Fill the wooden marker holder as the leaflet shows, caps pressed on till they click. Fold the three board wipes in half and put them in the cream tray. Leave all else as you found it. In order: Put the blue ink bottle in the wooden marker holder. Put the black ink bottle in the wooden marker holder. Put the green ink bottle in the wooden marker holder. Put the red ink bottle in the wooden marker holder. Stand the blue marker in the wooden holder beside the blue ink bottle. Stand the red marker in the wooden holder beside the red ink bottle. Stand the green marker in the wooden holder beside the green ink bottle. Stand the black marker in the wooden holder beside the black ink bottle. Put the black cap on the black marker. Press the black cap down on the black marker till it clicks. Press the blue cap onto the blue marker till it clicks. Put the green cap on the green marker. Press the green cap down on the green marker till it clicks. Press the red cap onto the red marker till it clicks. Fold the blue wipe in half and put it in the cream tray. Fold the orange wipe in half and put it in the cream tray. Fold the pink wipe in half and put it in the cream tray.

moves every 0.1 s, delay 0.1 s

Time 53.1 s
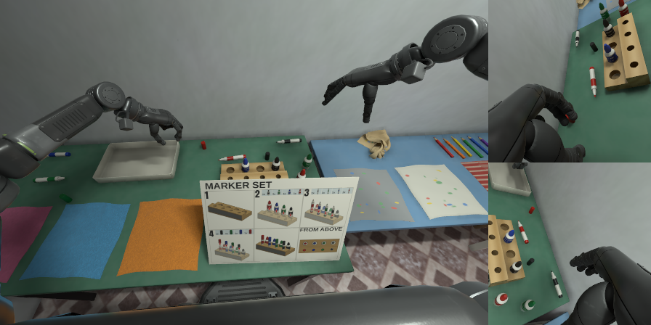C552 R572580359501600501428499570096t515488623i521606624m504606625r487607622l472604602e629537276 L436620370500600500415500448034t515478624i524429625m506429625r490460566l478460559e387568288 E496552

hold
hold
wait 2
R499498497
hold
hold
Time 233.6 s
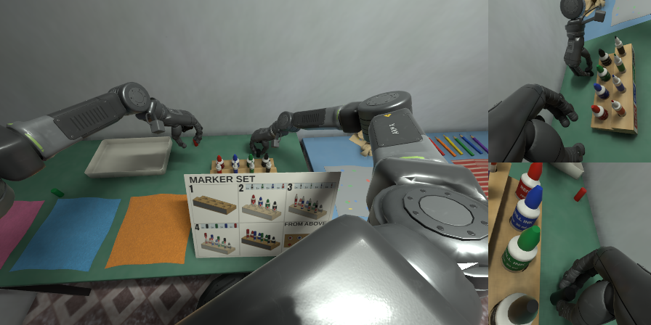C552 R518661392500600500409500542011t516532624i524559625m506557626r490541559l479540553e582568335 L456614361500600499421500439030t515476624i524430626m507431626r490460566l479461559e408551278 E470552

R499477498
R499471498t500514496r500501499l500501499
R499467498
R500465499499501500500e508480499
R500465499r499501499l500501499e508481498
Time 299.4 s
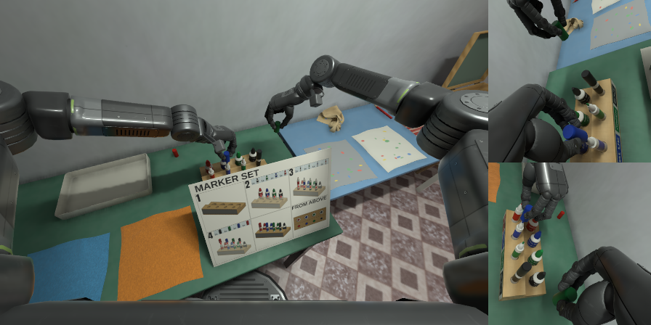C552 R531612380500600500403500526011t515533624i524556626m507560625r490543556l478542551e593553309 L487625356502600499433501426011t515468624i524443625m506441625r490457556l478459551e404546307 E500552

hold
hold
Lt501486496
hold
hold
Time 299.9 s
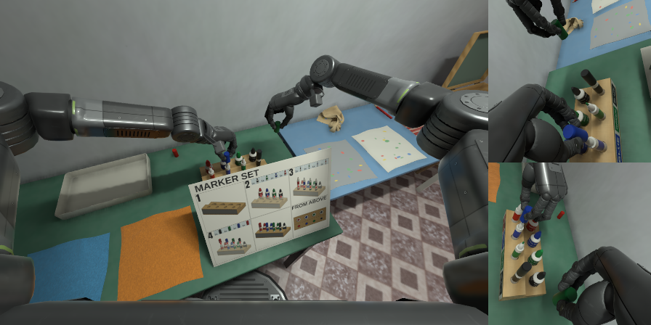C552 R531612380500600500403500526011t515533624i524556626m507560625r490543556l478542551e593553309 L487626356502600499433501426011t515468624i524442625m506441625r490457556l478459551e404546307 E500552

L500499499500500501500
L500500499
L500500499501500502500
L499500499501500502500
L500500499501500502500
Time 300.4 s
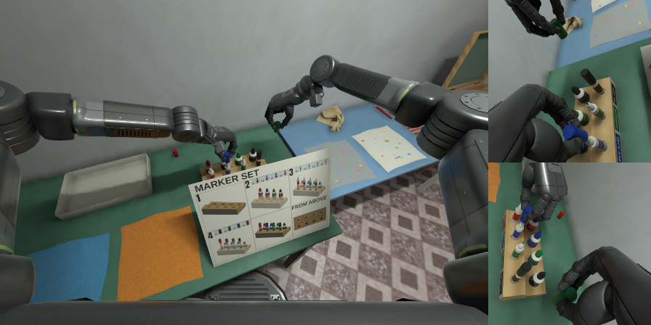C552 R531612380500600500403500526011t515533624i524556626m507560625r490543556l478542551e593553309 L486626356501600500433500426011t515468624i524443625m506441625r490457556l478459551e405546307 E500552

L500501499
L500502499500500501500
L500503499
L500504499
L500504499e502499501
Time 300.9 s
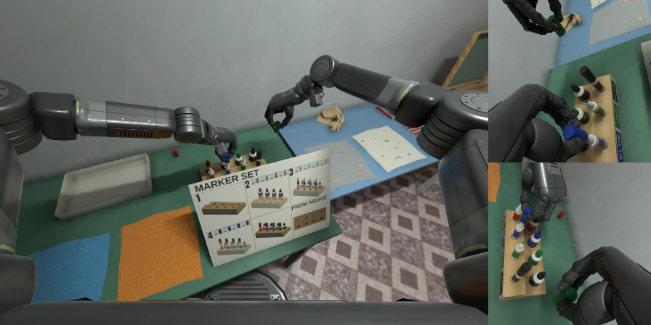C552 R531612380500600500403500526011t515533624i524556626m507560625r490543556l478542551e593553309 L486628357499600500433499426011t515468624i524443625m506441625r490457556l478459551e405547308 E500552

L500504499
L500503499
Rt502516495m499493497 L499503499
L499504499
L500504499
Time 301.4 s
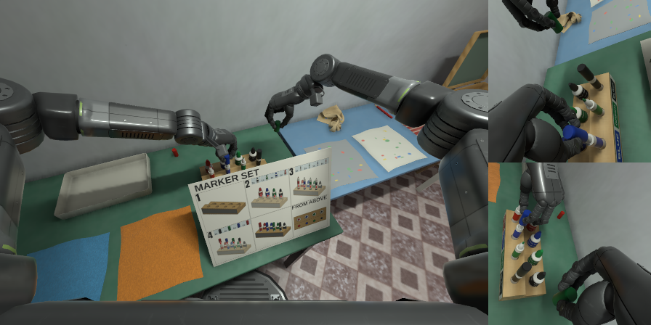C552 R531611380500600500403499526011t515533624i524556626m507561625r490543556l478542551e593553309 L486629357499600500433499426011t515468624i524443625m506441625r490457556l478459551e406546308 E500552

L500504498
L500503498
L500504499
L500504499
L500504499
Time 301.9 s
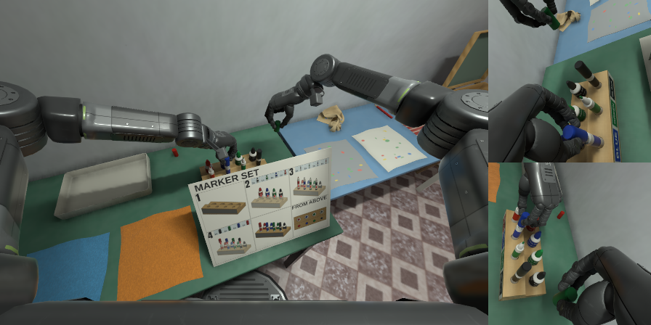C552 R531611380500600500403500526010t515533624i524556626m506561625r490543556l478542551e593553309 L486632357499600500433499426011t515468624i524443625m506441625r490457556l478459551e406549308 E500552

L500504499
L500503499
L500502499
hold
L500501499
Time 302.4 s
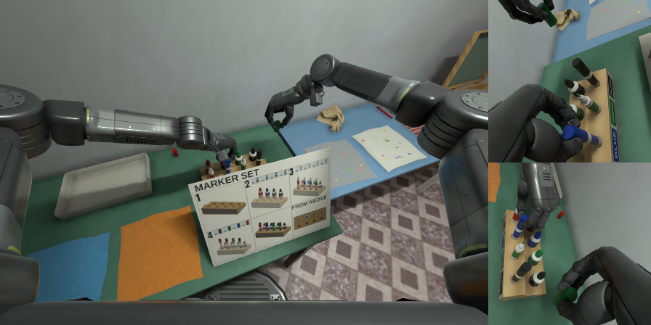C552 R531611380500600500403500526010t515533624i524556626m506561625r490543556l478542551e593553309 L486634356499600500433499426011t515468624i524443625m506441625r490457556l478459551e406550308 E500552

hold
Rt501515495i497492497 L499502498
L499502499
L499503499
hold
L499504498
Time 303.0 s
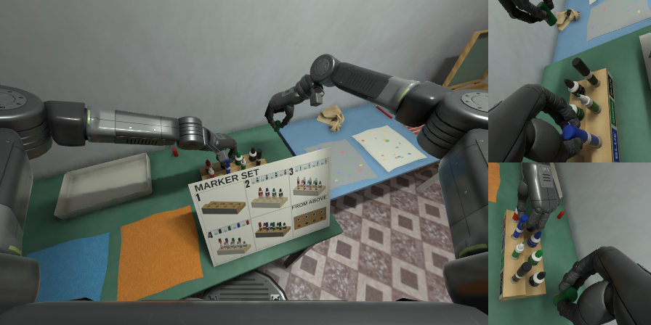C552 R531611380500600500403499526011t514533624i523557626m506561625r490543556l478542551e593553309 L486634357499600500433500426011t515468624i523443625m506441624r490457556l478459551e406550309 E500552

hold
L499505498
hold
L499505498
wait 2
Lt501485495i498509497m500505498
L498506498
hold
L498507497
L497507497
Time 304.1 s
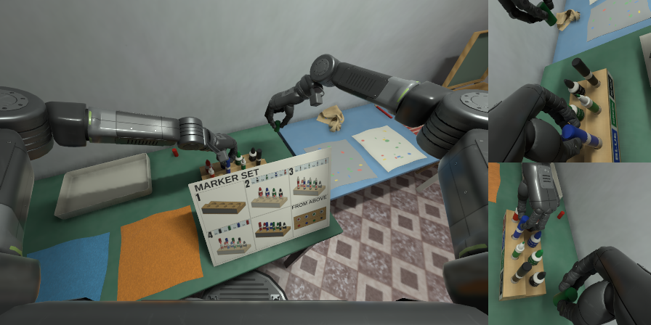C552 R531611380500600500403499526011t514533624i523557626m506561625r490543556l478542551e593553310 L486634357499600500433500426011t514468624i523443625m506441624r490457556l478459551e406551309 E500552

L497508497
hold
L497509497
L497509497
L497510497
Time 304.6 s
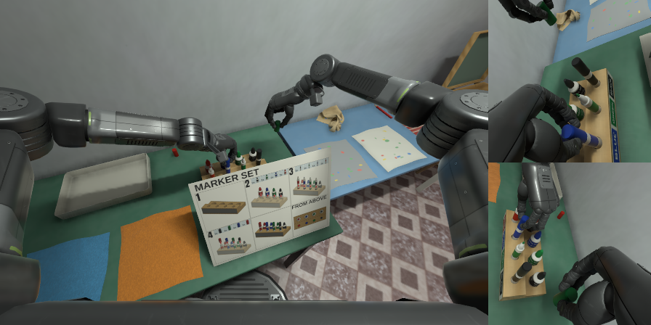C552 R531611380500600500403499526011t514533624i523557626m506561625r490543556l478542551e593553310 L486635357499600501433500426011t514468624i523443625m506441624r490457556l478459551e406551309 E500552

hold
L497509497
L497509497
hold
hold
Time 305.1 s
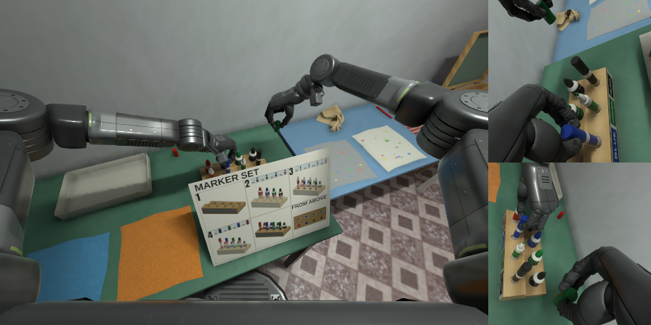C552 R531611380500600500403499526011t514533624i523557626m506561625r490543556l478542551e593553310 L486635357499600501433500426011t514468624i523443625m506441624r490457556l478459551e406552309 E500552

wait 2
L497507497
L497505497
L498503498
L498501498t503485495
L499500498
L498498498
L499496498
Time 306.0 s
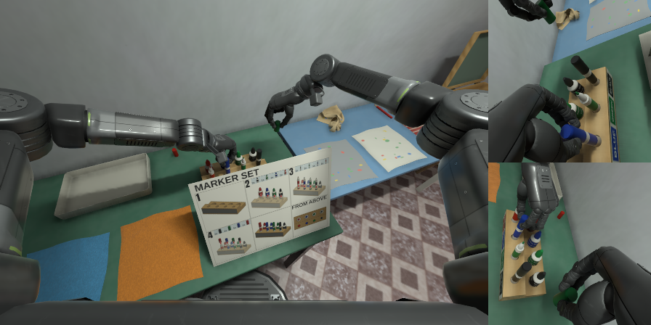C552 R531611380500600500403500526011t514533624i523557626m506561625r490543556l478542551e593553309 L486635357499600500433499426011t514468624i523443625m506441625r490457556l478459551e406551308 E500552

L499495498
L500494498
L500495499
L500496499
hold
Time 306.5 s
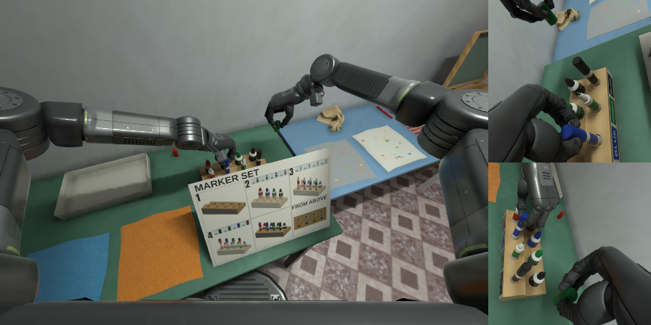C552 R531611380500600500403500526011t514533624i523557626m506561625r490543556l478542551e593553309 L485633356499600500433499426011t514468624i523443625m506441625r490457556l478459551e405550308 E500552

hold
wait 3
L500500499
L501501499
L501502498
L501502498
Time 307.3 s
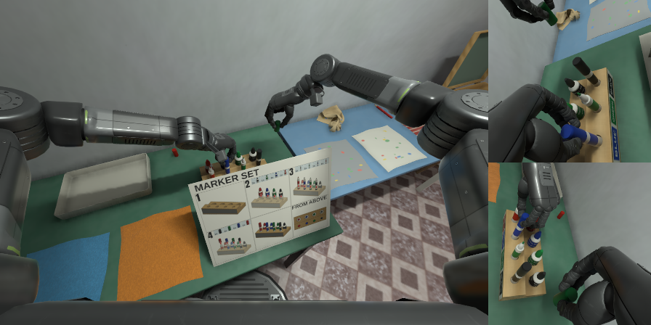C552 R531611380500600500403500526011t514533624i523557626m506561625r490543556l478542551e593553309 L486634356499600500433499426011t514468624i523443625m506441625r490457556l478459551e406550308 E500552

L500502499
L500501499
hold
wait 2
Lt501493498i499505498m500503499
Lt500499500i500501500m500501500
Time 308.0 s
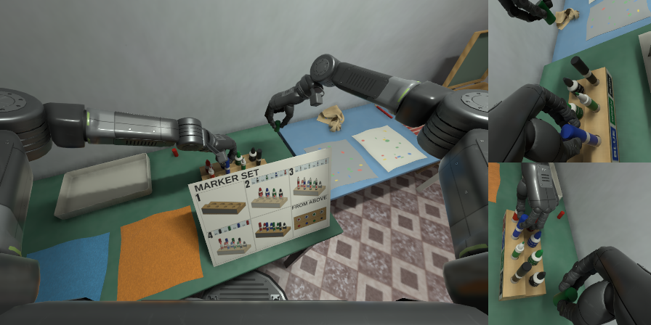C552 R531611380500600500403500526011t514533624i523557626m506561625r490543556l478542551e593553309 L486635356499600500433499426011t514468624i523443625m506441625r490457556l478459551e406551308 E500552

Rt501515495i499492497 Lt500501500i500499500m500499500
Lt500501500i500498500m500498500
Lt500502500i500497500m500497500
Lt500502500i500497500m500497500
Lt501507500i500490500m500492500r500502504l500500502
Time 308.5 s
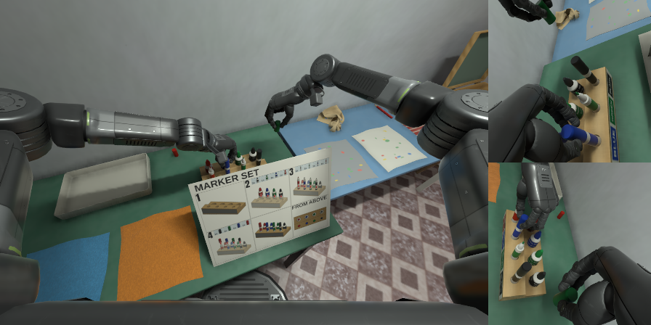C552 R531611380500600500403500526011t514533624i524556625m506561625r490543556l478542551e593553309 L486635356499600500433499426017t514471624i524439625m506438625r490457556l478459551e406551308 E500552

L500499499t501505500l500501503
Lr500502507l501502506
Li500498500m501498500l500501504
hold
Lr500500502l500500502
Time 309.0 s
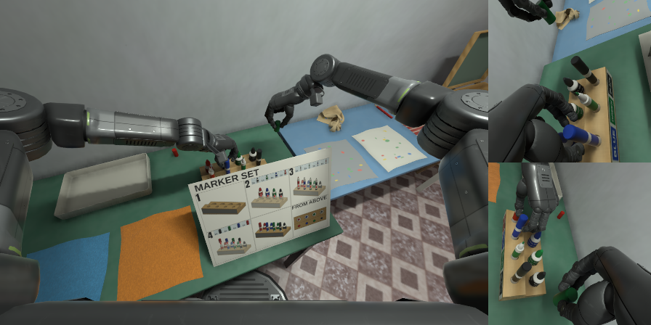C552 R531611380500600500403500526011t514533624i524556625m506561625r490543556l478542551e593553309 L486635356499600500433499426030t515476624i524431625m507431625r490459564l478460557e406551308 E500552

Lr500500502
hold
Lr500500502l500500502
hold
L500496499
L500491499e501492500
L500483499e499486499
L500476499e498482498
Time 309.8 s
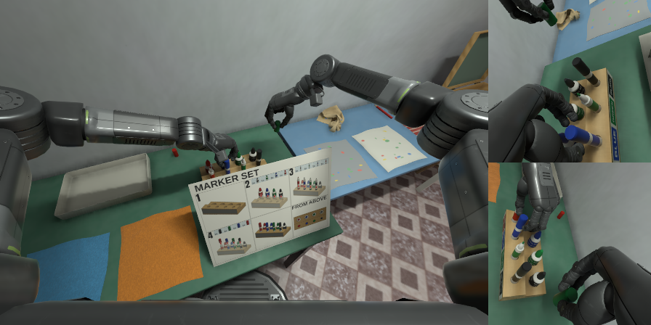C552 R531612380500600500403499526011t514533624i524556625m506561625r490543556l478542551e593553309 L486632356499600500433499426030t515476624i524431625m507431625r490459566l478460559e406549308 E500552

L498472499l501501500
L496470500500499500500
L490474503500497500500
L484482506500495500500
R498499498 L476490510500493500500
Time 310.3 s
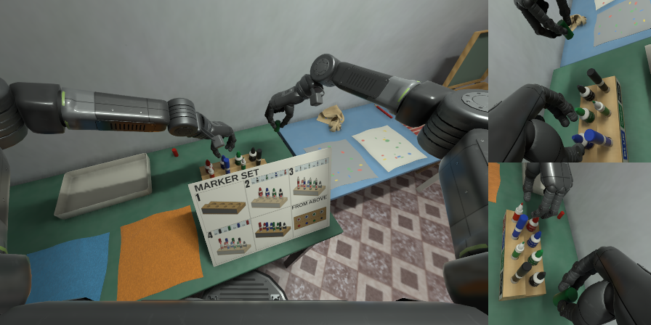C552 R531611380500600500403499526011t514533624i524556625m506561625r490543556l478542551e593553309 L482620358499600500435499424030t515476624i524431625m507431625r490459566l479461559e402541305 E500552

R495499497 L471496512500491500500
R492499494500499500500 L468500513500490500500e488499492
R489499492 L468501513500490500500
R486500490499498500500 L468501514500491499500
R485501489499498500500 L468502513500491500500
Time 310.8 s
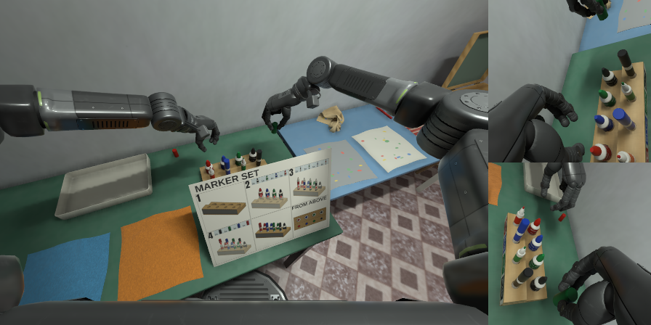C552 R527612377500600500403500525011t514533624i524556625m506561625r490543556l478542551e593553309 L468620365500600500448499415030t515476624i524431625m507431625r490459566l479461559e396542301 E500552

R484500489499498501500 L468502513500490500500
R483499489499498501500 L468501514501490500500
R484500489499498501500 L468501514501490500500e493500494
R484500488499498500500 L468502514501490500500
R484500488499498500500 L470505513500491500500
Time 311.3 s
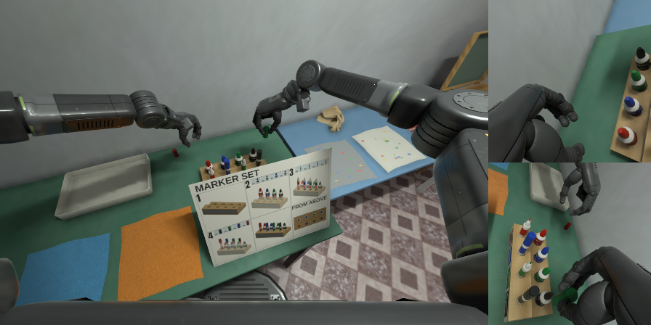C552 R519613372499600498402499521011t514533624i524556625m506561625r490543556l478542551e591553310 L452622372500600500463500407030t515476624i524431625m507431625r490459566l479461559e391543297 E500552

R484499489499497500500t503516495m500493497 L472509513500491500500
R484500489e493498503 L475514513500491500500
R484500489500498501500e494498503 L477518513500492500500
R484500489500498501500e494498503 L479521513500492500500e504511505
R485500488499498501500 L480523512500492501500
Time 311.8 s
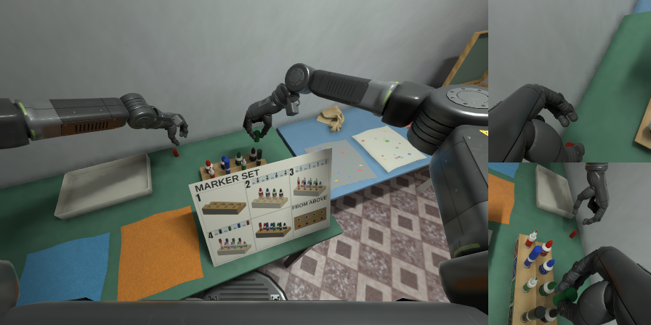C552 R511612367499600497402499518011t514533624i524556626m507561625r490543556l478542551e588552311 L439629379501600499477499403030t515476624i524431625m507431625r490459566l479461559e391547297 E500552

R485499489499498501500 L480522513501492501500
R486503489499498500500 L480525513501493500500
R487504490499498500500 L479524513501493500500
R489506492 L480523513500492500500
R492510493 L482521511500493500500
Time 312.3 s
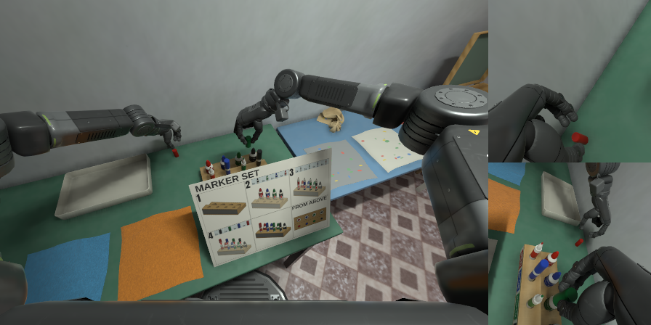C552 R504615363498600495401499515011t514533624i524556626m507561625r490543556l478542551e585553312 L429642386500600500489500401030t515476624i524431625m507431625r490459566l479461559e394555300 E500552

R494513495 L485518510501494500500
R496516496 L489512507501496501500
R497517496 L493507504500497501500
R498516497 L497502501
R499514497e496507501
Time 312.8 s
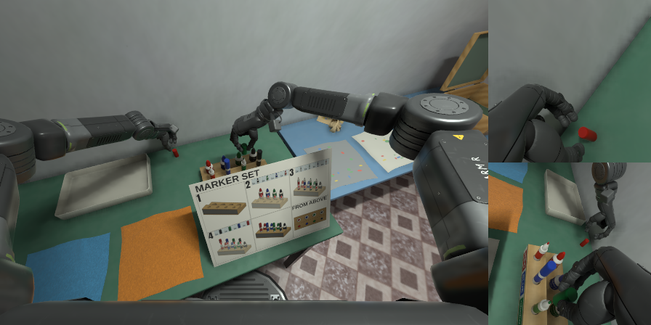C552 R501623361498600495401499515011t514533624i524556626m507561625r490543556l478542551e584558313 L424648389500600499496499400030t515476624i524431625m507431625r490459566l479461559e397560302 E500552

R499510497e496504501 L501499499501500500500e502497501
R500505498 L501498499e502499502
R500501499 Le502500502
hold
hold
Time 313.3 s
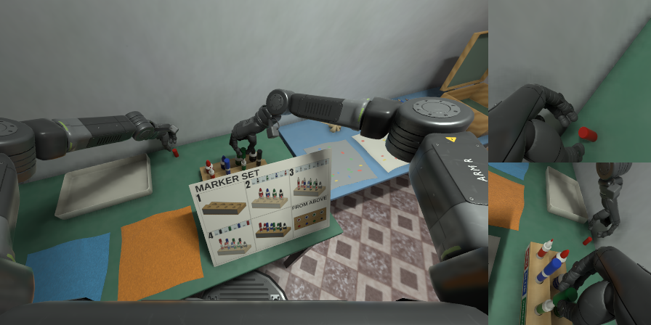C552 R501626361498600495401499515011t514533624i524556626m507561625r490543556l478542551e583559313 L424648389500600500496500400030t515476624i524431625m507431625r490459566l479461559e397559302 E500552

hold
hold
hold
R502499499 L502498498
hold
hold
hold
R501499498
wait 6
R501499499501499500500
R501500499502499499500
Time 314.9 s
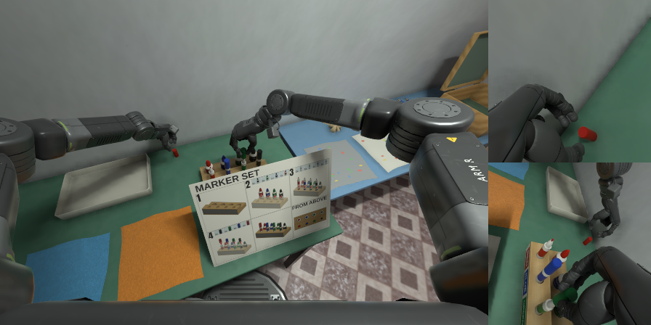C552 R501626361498600495401499515011t514533624i524556626m507561625r490543556l478542551e583559313 L424648389500600500496500400030t515476624i524431625m507431625r490459566l479461559e397559302 E500552

R501500499503500499500
hold
R501499499502500499500
R501501499
R501503499
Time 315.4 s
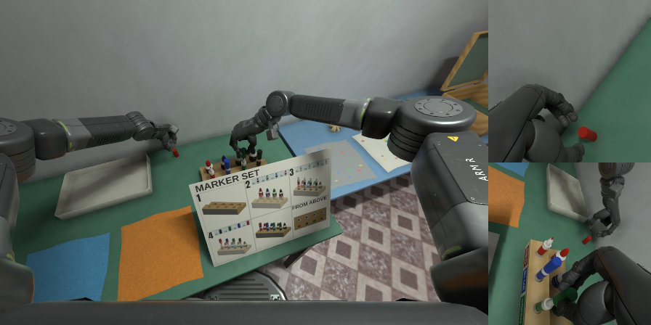C552 R501626361500600499401500514011t514533624i524556626m507561625r490543556l478542551e583558313 L424648389500600500496500400030t515476624i524431625m507431625r490459566l479461559e397559302 E500552

R501504499
R501504499
R501504499
R501504498
R501504498
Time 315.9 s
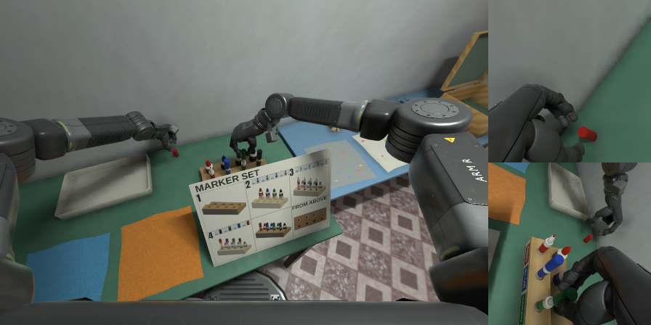C552 R501629361500600499401500514011t514533624i524556626m507561625r490543556l478542551e583559313 L424648389500600500496500400030t515476624i524431625m507431625r490459566l479461559e397559302 E500552

R501504498
R501504499
R501503499
R501503499
R501503499
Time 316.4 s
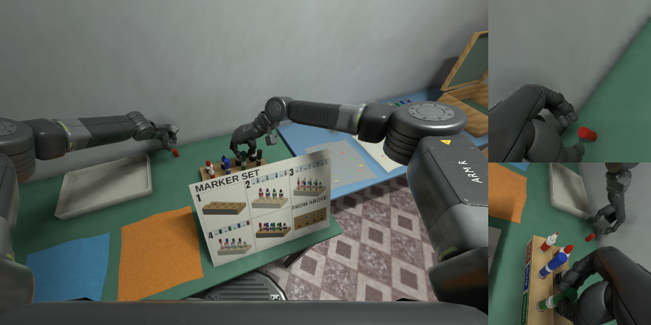C552 R501631361500600499401500514011t514533624i524556626m507561625r490543556l478542551e582561313 L424648389500600500496500400030t515476624i524431625m507431625r490459566l479461559e397559302 E500552

R501504499
R501504499
R501504499
R501503499
R501503499
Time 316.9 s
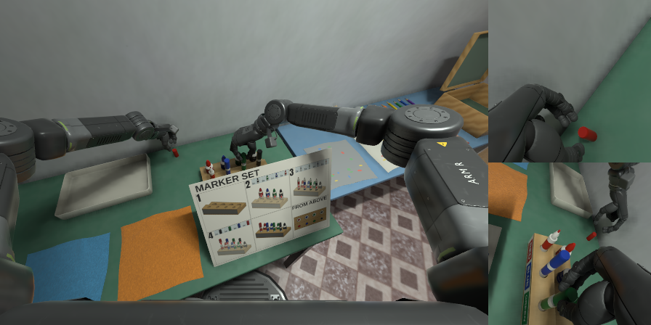C552 R501634361500600499401500514011t514533624i524556626m507561625r490543556l478542551e582563313 L424648389500600500496500400030t515476624i524431625m507431625r490459566l479461559e397559302 E500552

hold
R501501499
R501501499
hold
R502502499
